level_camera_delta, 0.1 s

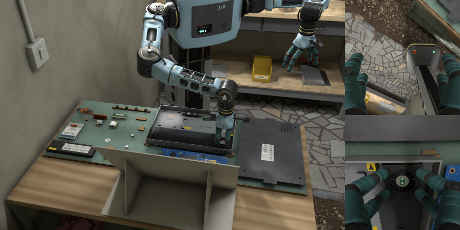R 169 880 996, 0 100 0, -22 0 -97, 39, tips 19 -28 131, 19 28 131, -19 28 131, -19 -28 131. L 509 706 1265, 0 100 0, -93 0 -36, 112, tips 19 66 131, 19 -66 131, -19 -66 131, -19 66 131. Base. Camera 925, -2 60 80, 100 3 0

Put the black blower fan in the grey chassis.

R500500500500500500504t500497501i500503500m500503500r500497500 L500500500500500500500 B500500500
